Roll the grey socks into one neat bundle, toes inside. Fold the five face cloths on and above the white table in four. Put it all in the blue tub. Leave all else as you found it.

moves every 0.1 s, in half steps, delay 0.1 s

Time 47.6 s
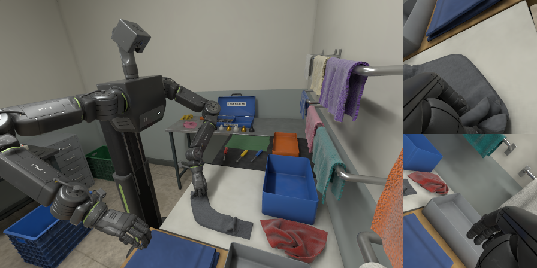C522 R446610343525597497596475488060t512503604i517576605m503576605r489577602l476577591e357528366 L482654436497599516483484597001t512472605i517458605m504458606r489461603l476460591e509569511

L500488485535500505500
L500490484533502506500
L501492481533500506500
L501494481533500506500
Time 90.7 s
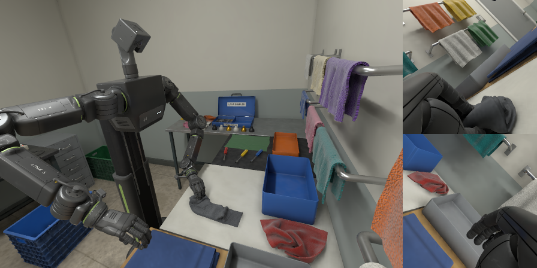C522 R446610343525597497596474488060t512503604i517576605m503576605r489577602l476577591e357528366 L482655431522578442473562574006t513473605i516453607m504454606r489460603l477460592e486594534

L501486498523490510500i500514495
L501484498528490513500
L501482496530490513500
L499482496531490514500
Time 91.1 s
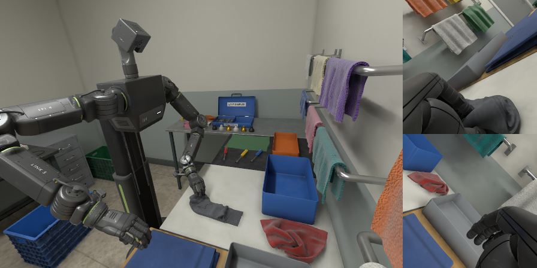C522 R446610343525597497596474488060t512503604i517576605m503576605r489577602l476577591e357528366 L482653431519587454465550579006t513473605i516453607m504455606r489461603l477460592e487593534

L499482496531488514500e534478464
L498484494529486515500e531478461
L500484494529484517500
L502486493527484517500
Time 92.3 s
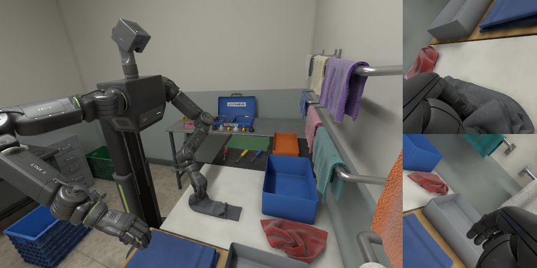C522 R446610343525597497596475488060t512503604i517576605m503576605r489577602l476577591e357528366 L484647427499600500437499578005t514473605i520455606m503455606r489462602l477460592e496586516

L509498487520480521500t501475491i496513495m501508496e503488456
L511498487520480521500m501508496
L515498486520480521500
L515498486520480521500
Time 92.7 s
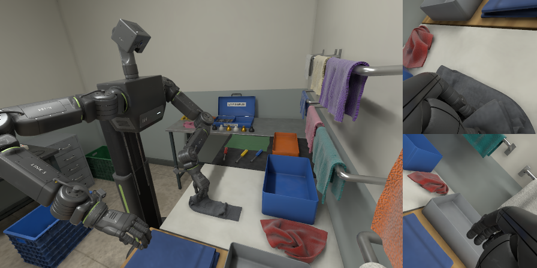C522 R446610342525597497596475488060t512503604i517576605m503576605r489577602l476577591e357528366 L485647425487598511430483569005t513474606i517456606m504457606r489462602l477460592e497584509

L517500485520478521500
L517500485518478522500i499513495e498482453
L517500485518478522500e503472451
L517500487518480522500e507466450
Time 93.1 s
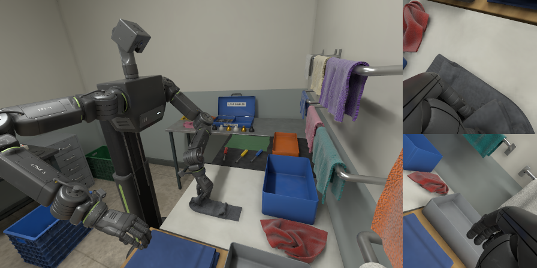C522 R446610343525597497596475488060t512503604i517576605m503576605r489577602l476577591e357528366 L488647423473594520426466558005t512474606i516456606m504457606r489462602l477460592e496582503

L515502488516480523500e503468451
L517506487514480523500e496476455
L520510488513478524500
L520514488513478524500
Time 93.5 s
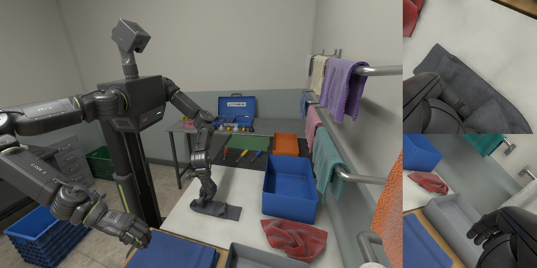C522 R446610342525597497596475488060t512503604i517576605m503576605r489577602l476577591e357528366 L490648421459588525425452546005t512474606i515456606m504457606r489462602l477460592e497577495

L518516491513480524500
L514518492512482522500e475490455
L511516493509486516500e478486458
L509512495508488512500e484486463
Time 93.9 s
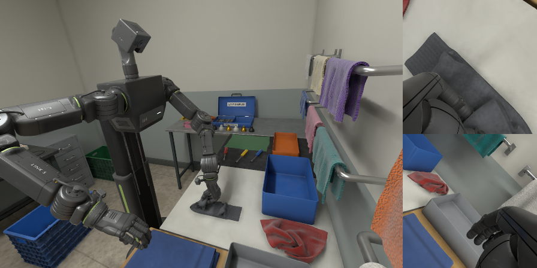C522 R446610343525597497596475488060t512503604i517576605m503576605r489577602l476577591e357528366 L492651419445579525428439534005t512474606i515456606m504457606r489462602l477460592e493577489

Le489490476
hold
hold
L501498502
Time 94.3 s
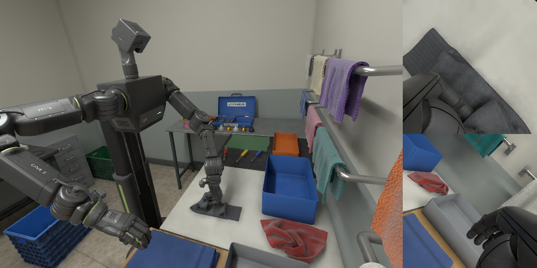C522 R446610342525597497596474488060t512503604i517576605m503576605r489577602l476577591e357528366 L493652418440576525429435529005t512474606i515456606m504457606r489462602l477460592e491575484

hold
hold
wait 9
L499500504495500491500m500507497
L497500505491500482500t502483495i502506498m499500499r500495500l498495501
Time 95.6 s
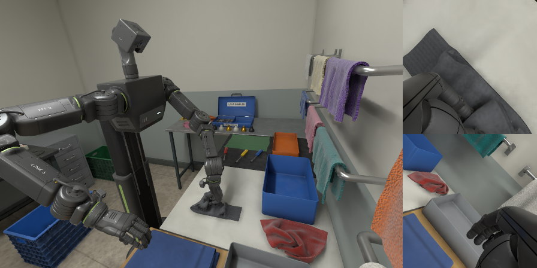C522 R446610343525597497596474488060t512503604i517576605m503576605r489577602l476577591e357528366 L494652418441577525429436529005t512474606i515456606m504457606r489462602l477460592e491575484

L498500507489500474500t501499498i502491500m499488500r499485501l497485501
L498498507488500470500t501510499i502483501m500484500r499479501l500477500
L499498504486500471500t500512499i501481499m501486499r500480500l501481499
L499498502485500469500t500513499i501485497m501488499r501488499
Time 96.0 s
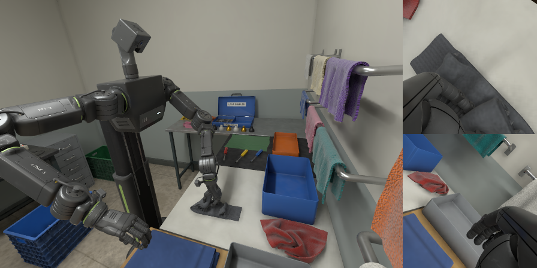C522 R446610343525597497596474488060t512503604i517576605m503576605r489577602l476577591e357528366 L494652418452585520421448532021t513478605i517445607m503444606r488446603l475442593e494575488

L501498502485500469500t500505499i500494498m500494499r501493499l501495499e500516523
L502498501485500467500t500501500i500499500m500497500
L504496499487500466500e499508513
L506496498487498466500
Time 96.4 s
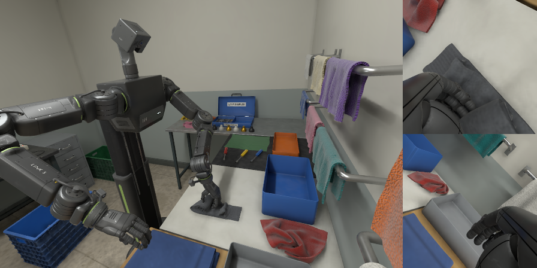C522 R446610343525597497596475488060t512503604i517576605m503576605r489577602l476577591e357528366 L495653418468594513413466536037t512486604i518435605m504436605r489436602l477435592e495577493

L506498498485500467500i500501500
L504498501485500467500
L501494502489500474500
L499488502493500481500
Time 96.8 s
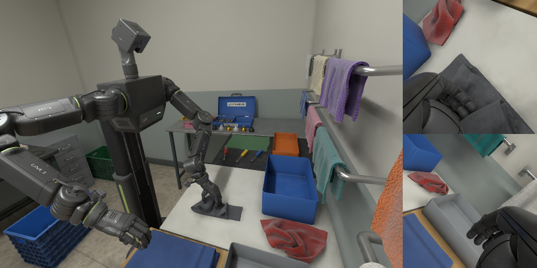C522 R446610342525597497596474488060t512503604i517576605m503576605r489577602l476577591e357528366 L497652417486599506409485538037t512486605i518436605m504436605r489436602l477435592e495578494

L499478502494500487500t500499500e506492498
L497470503495500491500e512486499
L499464502496500493500
L499460504496500493500
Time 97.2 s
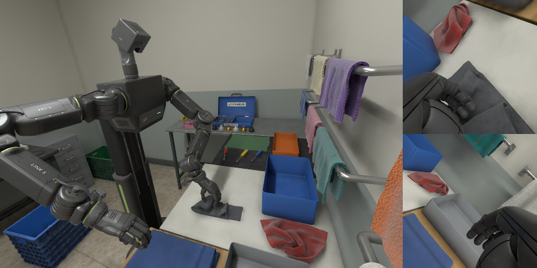C522 R446610343525597497596474488060t512503604i517576605m503576605r489577602l476577591e357528366 L497649417494600503408493538036t513485605i518436605m504436605r489436602l477435592e496577495

L501458510498504492500
L503454518498508492500
L509452533498510494500
L514450546497512495500
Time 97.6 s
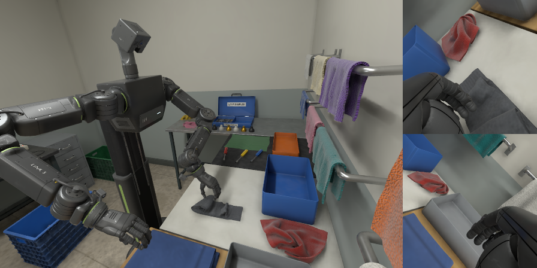C522 R446610342525597497596474488060t512503604i517576605m503576605r489577602l476577591e357528366 L497642419498600501409498540036t513485605i518436605m504436605r489436602l477435592e499575496

L520448559497512495500
L521448569497512495500
L522450575497512495500
L523456577498512494500
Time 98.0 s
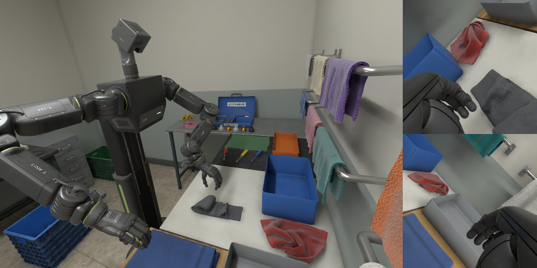C522 R446610343525597497596474488060t512503604i517576605m503576605r489577602l476577591e357528366 L500634428501600499411501546036t513485605i518436605m504436605r489436602l477435592e506571506

L525462576498512494500
L525468576499510496500
L525472578497508497500
L526474580497508497500
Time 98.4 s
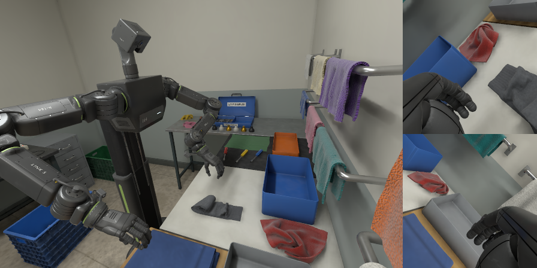C522 R446610343525597497596474488060t512503604i517576605m503576605r489577602l476577591e357528366 L505628440504600498415505552036t513485605i518436605m504436605r489436602l477435592e511567520

L525474584497508497500e512464590
L525474586497508495500e508460591
L526476590497508495500
L529476592497508495500
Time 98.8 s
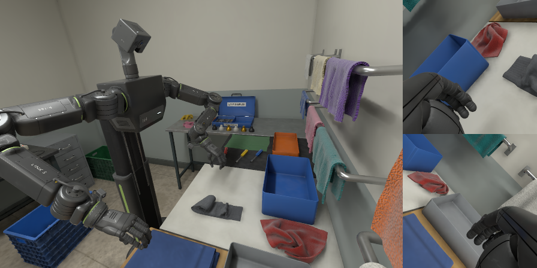C522 R446610343525597497596474488060t512503604i517576605m503576605r489577602l476577591e357528366 L509624453506600495417508555036t513485605i518436605m504436605r489436602l477435592e513562535

L530478596497508497500
L530478597497508497500
L529482602497508497500e468454610
L531484606497508497500
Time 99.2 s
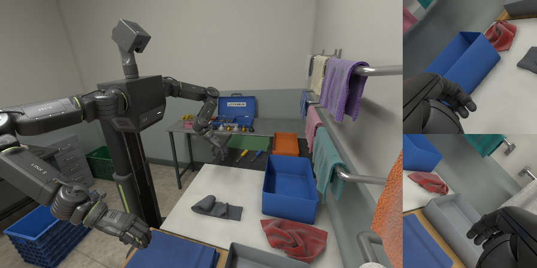C522 R446610343525597497596474488060t512503604i517576605m503576605r489577602l476577591e357528366 L514621468508599493420511559036t513485605i518436605m504436605r489436602l477435592e511556552

L533484609497508495500
L534486611497508495500
L535488615497508495500
L536490617497508497500
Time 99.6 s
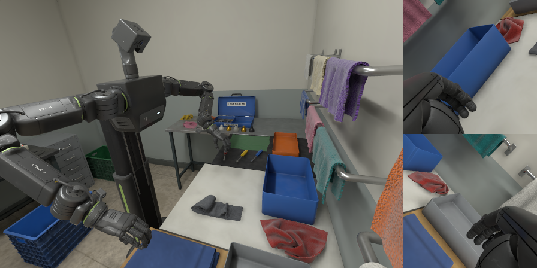C522 R446610343525597497596474488060t512503604i517576605m503576605r489577602l476577591e357528366 L520618485510599491423514562036t513485605i518436605m504436605r489436602l477435592e503548571

L537492621499508496500
L536494617499508496500
L526496588499506496500
hold
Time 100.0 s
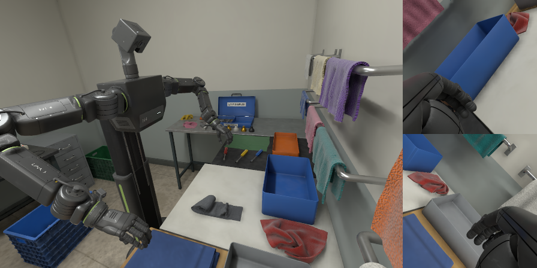C522 R446610343525597497596474488060t512503604i517576605m503576605r489577602l476577591e357528366 L526617503512599489426516566036t513485605i518436605m504436605r489436602l477435592e490541586

hold
hold
L499500502
hold
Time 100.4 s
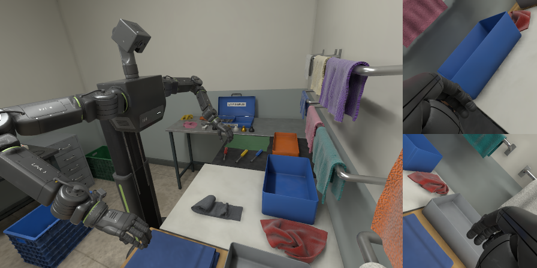C522 R446610343525597497596475488060t512503604i517576605m503576605r489577602l476577591e357528366 L527617507513599489427517567036t513485605i518436605m504436605r489436602l477435592e485539589

R499498504t500497500i500502500m500502500r500502500l500502499
R500500516499502498500t500493500i500507500m500507500r500507500l500506497
R503504534499504498500r500506500
R509508556499506496500
R512514575499508496500
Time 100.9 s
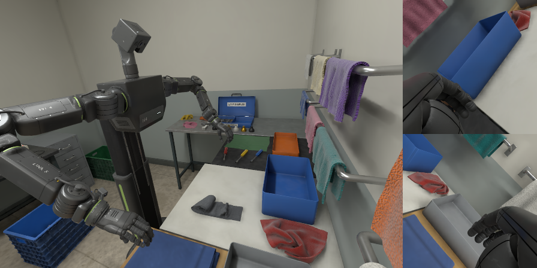C522 R446610345526597497596474487071t512497604i517581605m503581605r489582602l477579590e357528366 L527617507513599489427517566036t513485605i518436605m504436605r489436602l477435592e485539589

R519518592498508494500
R522522606498510494500
R526524611498510494500
R528528611498512494500e549522466
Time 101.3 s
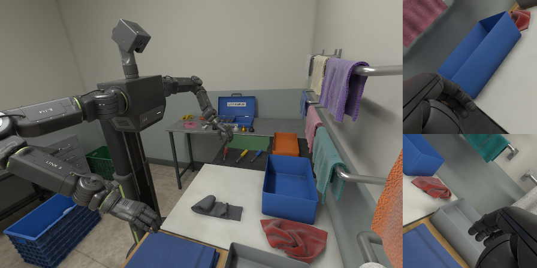C522 R449613358528596494594471483074t512496604i517582605m503583605r489583602l477580590e357531367 L527617507513599489427517566036t513485605i518436605m504436605r489436602l477435592e485539589

R532528610498512494500e583518449
R535530607498512494500e614520438
R537532606500510494500e634534443
R537534606500510494500e641556454
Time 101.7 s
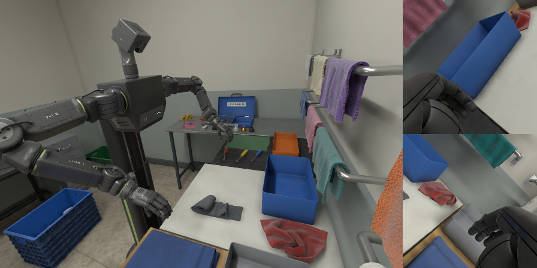C522 R454618375530595491592469476074t512496604i517582605m503583605r489583602l477580590e368535360 L527617507513599489427517566036t513485605i518436605m504436605r489436602l477435592e485539589

R539536607500510494500e639580471
R544538608498510494500e628604490
R548540609498508494500e612618509
R551542606498508494500e595630530
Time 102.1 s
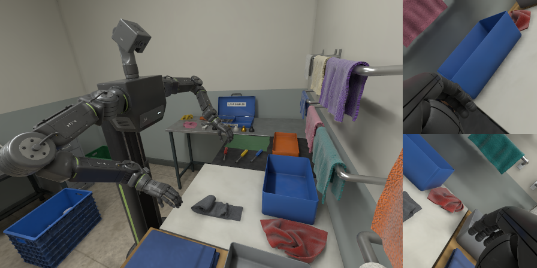C522 R461623392533594489590465472074t512496604i517582605m503583605r489583602l477580590e390545354 L527617507513599489427517566036t513485605i518436605m504436605r489436602l477435592e485539589

R555546603498508494500e577634548
R556548599498508494500e558634563
R556552593498508494500e543626573
R553558583498508494500e530616579
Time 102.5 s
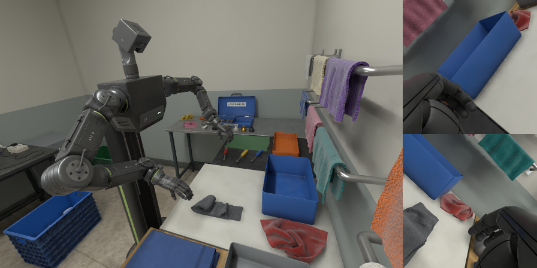C522 R470631408535593487587462469074t512496604i517582605m503583605r489583602l477580590e404567360 L527617507513599489427517566036t513485605i518436605m504436605r489436602l477435592e485539589

R548566572e516604583
R545576558499504496500e505592581
R541582537e493576574
R538582517e486560564
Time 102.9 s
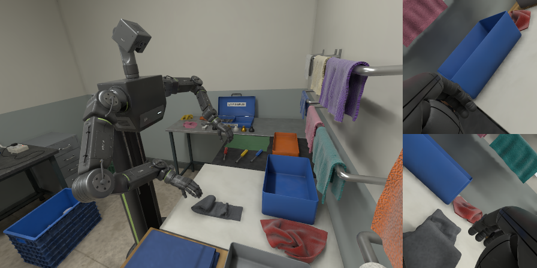C522 R479641421537592485585460466074t512496604i517582605m503583605r489583602l477580590e408584373 L527617507513599489427517566036t513485605i518436605m504436605r489436602l477435592e485539589

R537562500e486540547
R534538489
R525516487
hold
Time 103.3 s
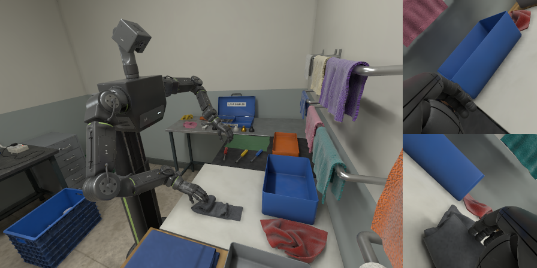C522 R485652423537592484585460465074t512496604i517582605m503583605r489583602l477580590e406592382 L527617507513599489427517566036t513485605i518436605m504436605r489436602l477435592e485539589

hold
hold
hold
hold
hold
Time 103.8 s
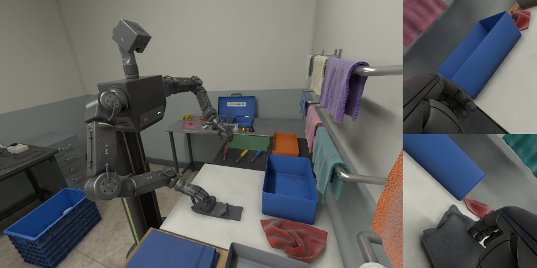C522 R487653421537591484585459466074t512496604i517582605m503583605r489583602l477580590e406593382 L527617507513599489427517566036t513485605i518436605m504436605r489436602l477435592e485539589

hold
R498500499
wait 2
R501502498499500496500t500505500i500494500m500495500r500496500l500495502
R505506495497500490500
R509508494497500488500t500505500i500494500m500495500r500496500l500494502
R511510493494500487500t500505500i500494500m500495500r500496500l500495500
R511512493494500485500t500506500i500494500m500495500r500496500l500496500
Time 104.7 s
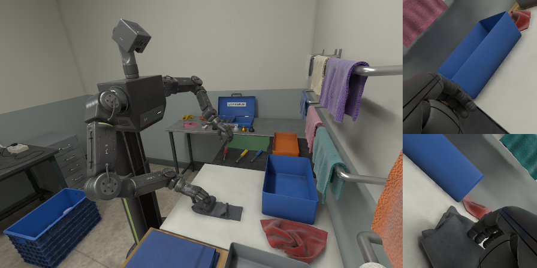C522 R488653421540590484583457466065t512500604i517577605m503578605r489579602l477574592e406593382 L527617508513599489427517566036t513485605i518436605m504436605r489436602l477435592e485539589

R511514493494500485500t500506500i500494500m500495500r500496500l499499499
R511514493494500485500t500506500i500494500m500495500r500495500l499502499
R511514493493500483500t500505500i500495500m500495500r500495500l499503498
R509512494493500483500t500504500i500495500m500495500r500495500l499503498
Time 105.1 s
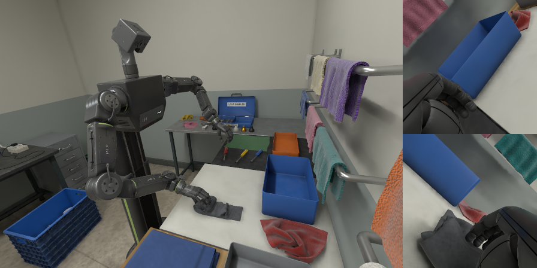C522 R490654420546587481580450467048t512510604i517570605m503572605r489574602l478568593e407594384 L527617508513599489427517566036t513485605i518436605m504436605r489436602l477435592e485539589

R505512497493500483500t500503501i500495500m500495500r500495500l499505498
R503510497492500486500t500502501i500495500m500495500r500495500l499507498
R501508498494500485500t500501501i500495500m500495500r500495500
Rt500500501i500495500m500495500r500495500e493510514
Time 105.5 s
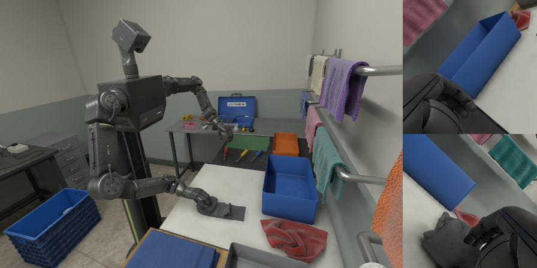C522 R491655420553582479576442469033t513520604i517564605m503566605r489568602l477570593e407595386 L527617508513599489427517566036t513485605i518436605m504436605r489436602l477435592e485539589

Rt500500501i500495500m500495500r500495500
Rt500500501i500495500m500495500r500495500
Rt500501501i500495500m500495500r500495500
Rt500501501i500495500m500495500r500494500
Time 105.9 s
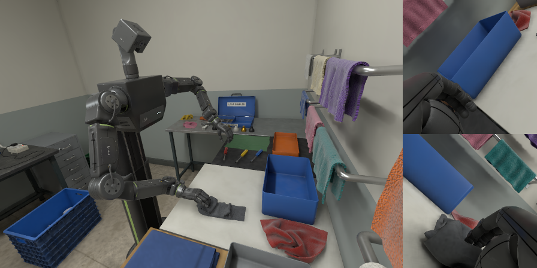C522 R492655420557579477573439470024t513523604i517559605m503561605r490562602l477572593e406596387 L527617508513599489427517566036t513485605i518436605m504436605r489436602l477435592e485539589

Rt500502501i500494500m500495500r500494500
R498502499t500502500i500493500m500494500r500494500
Rt500504500i500493500m500494500r500494500
Rt500505500i500491499m500493499r500494500
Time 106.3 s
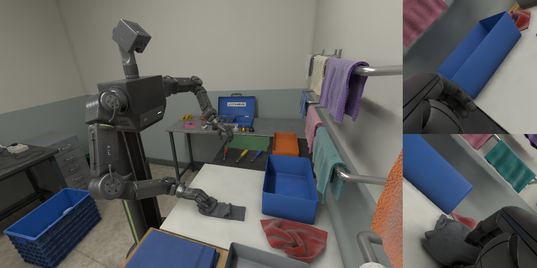C522 R492655420557579477573439470018t513525605i517555606m503556606r490555603l477572592e406597388 L527617507513599489427517566036t513485605i518436605m504436605r489436602l477435592e485539589

Ri500490499m500493499r500494499
Rt500501500i500492499m500493499r500493499
Ri500495498m500493499r500493499
Rt500501499m500492499
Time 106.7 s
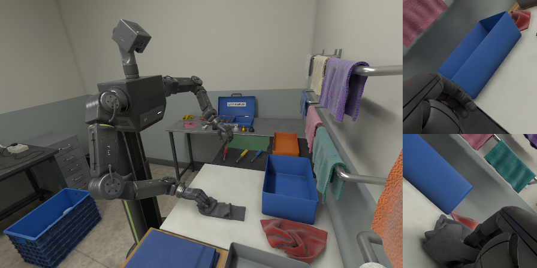C522 R492655420557579477573439470013t513526606i518552607m503552607r489550603l477572592e406597388 L527617508513599489427517566036t513485605i518436605m504436605r489436602l477435592e485539589

Rm500492498r500494499
Rt500508498i500491498m500496498r500494499
Rt501516496i499487497m501495497
Rt502522493i499484495m501493496
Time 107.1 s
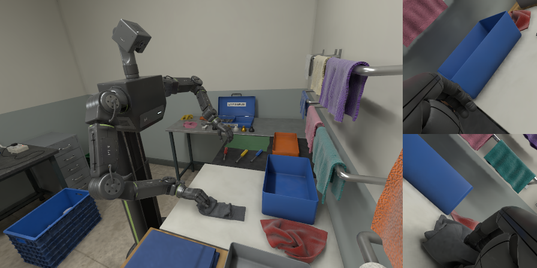C522 R492655420557579477573438470013t513524605i518551606m503549607r489545603l476573592e406597388 L527617508513599489427517566036t513485605i518436605m504436605r489436602l477435592e485539589

hold
R492500500502500506500r501495498
R488496503503500510500
R483492505507500517500
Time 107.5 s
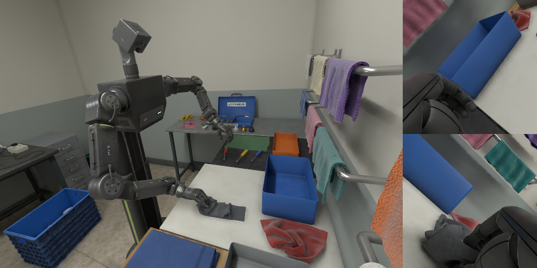C522 R491655420556580477574439470011t513526605i518550607m503549606r489545603l476573592e406596387 L527617508513599489427517566036t513485605i518436605m504436605r489436602l477435592e485539589

R479490508508500521500
R479486508511502526500
R479482508512502530500t501521492
R485480506513500532500
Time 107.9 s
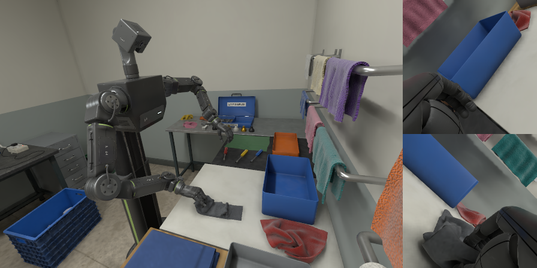C522 R488653421546587481580450467010t513525605i518549607m503548606r489544603l476574592e404595385 L527617507513599489427517566036t513485605i518436605m504436605r489436602l477435592e485539589

R488480503513500532500
R496480501513498532500e516480475
R502480499515498531500e523480477
R506478498515498531500e529480478
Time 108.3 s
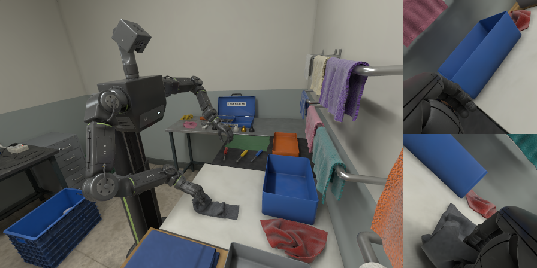C522 R487650422530594487587467464010t513525605i518549606m503548606r489543603l476574592e405593382 L527617507513599489427517566036t513485605i518436605m504436605r489436602l477435592e485539589

R510478497513500532500
R511478495513500532500
R515478494513498532500
R517480493513498532500
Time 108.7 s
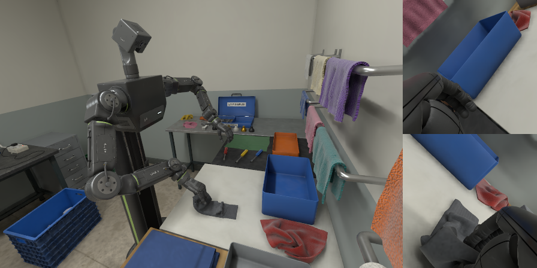C522 R488647421513599494592486463009t513525605i518548606m503547605r489543602l476574592e409590378 L527617507513599489427517566036t513485605i518436605m504436605r489436602l477435592e485539589

R519484493513498532500
R519486493513498532500
R519490493515498531500
R520494490513500532500
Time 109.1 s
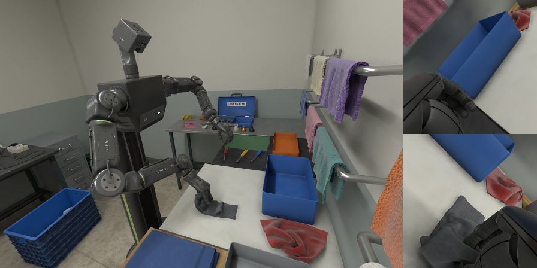C522 R490645420495600501593505463009t513525605i518548606m504547605r489543602l476574592e415587377 L527617507513599489427517566036t513485605i518436605m504436605r489436602l477435592e485539589

R522496490513500534500
R525500491513498534500e552482502
R527500491513498532500e560476498
R528502490513498532500e565468497
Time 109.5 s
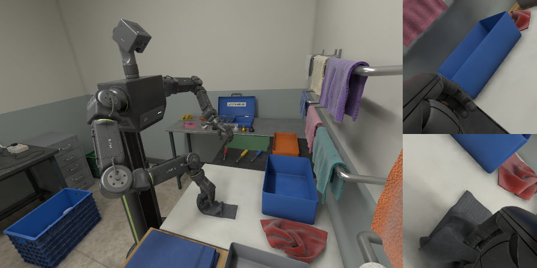C522 R494645419477597508590524465009t513526605i518548606m504547605r489543602l476574592e422585377 L527617507513599489427517566036t513485605i518436605m504436605r489436602l477435592e485539589

R530502488513500532500e568466500
R530504488513498532500e569462504
R530504488513498532500e569462508
R528506488512500530500e568464513
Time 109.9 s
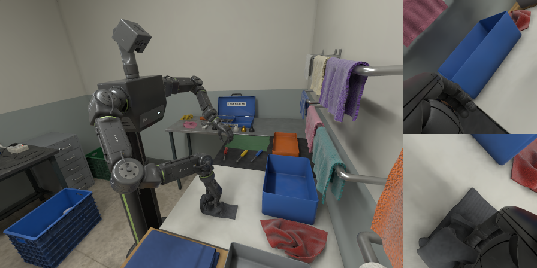C522 R498646418460590515585543468008t513526605i518547606m504547605r489542602l476574592e433580377 L527617507513599489427517566036t513485605i518436605m504436605r489436602l477435592e485539589

R526508489512500528500e564468516
R524512489511500526500e562472521
R523514492509500527500e560476529
R521518492509500525500e555482535
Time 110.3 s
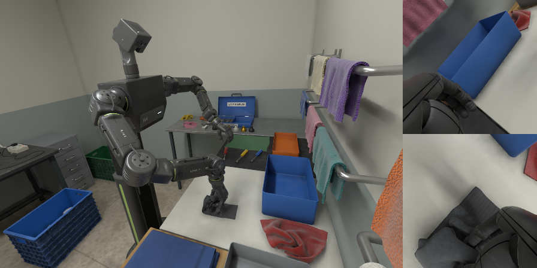C522 R502647416446582520576558472008t513526605i518547606m504547605r489542602l476574592e443575379 L527617507513599489427517566036t513485605i518436605m504436605r489436602l477435592e485539589

R518518491508500521500e549488536
R515516494507500517500e540492535
R509512495506500513500e530494527
hold
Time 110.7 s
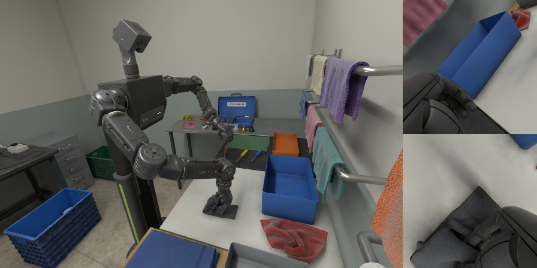C522 R505650416436573523569568474008t513526605i518547606m504546605r489542602l476574592e451572384 L527617508513599489427517566036t513485605i518436605m504436605r489436602l477435592e485539590

R499502498
hold
hold
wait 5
R498500499494500487500
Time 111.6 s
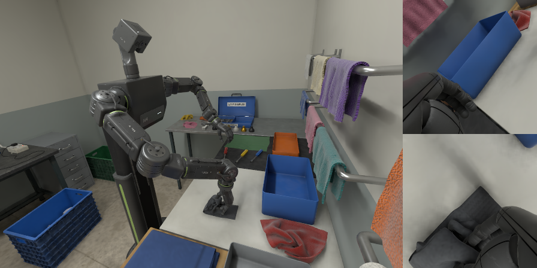C522 R505651415435572524567570475008t513526605i518547606m504546605r489542602l476574592e453572386 L527617508513599489427517566036t513485605i518436605m504436605r489436602l477435592e485539590

R498498499489500476500t501515495i499494497m500500499r500502500l501500500
R498498499487500466500t500500499i499507500m500511501r498515502
R496498501486500462500t499487500i499518500m500517501r498524501l501497500
R496498501488500462500t499484500i500519499m500515500r500519500l501493500
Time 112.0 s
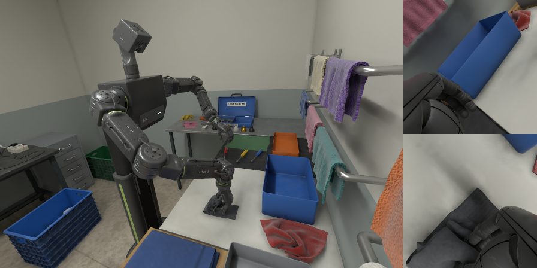C522 R506651415442579521574561472010t513526605i518549606m503550605r489546603l476574592e450571382 L527617508513599489427517566036t513485605i518436605m504436605r489436602l477435592e485539590

R499498502488500462500t499484500i500515499m500513499r501513499l501497499
R502500499488500462500t500492499i500506499m500507499r502505499
R504500499488500462500t500498500m500503500r501503499
R507500496488500464500l500501500
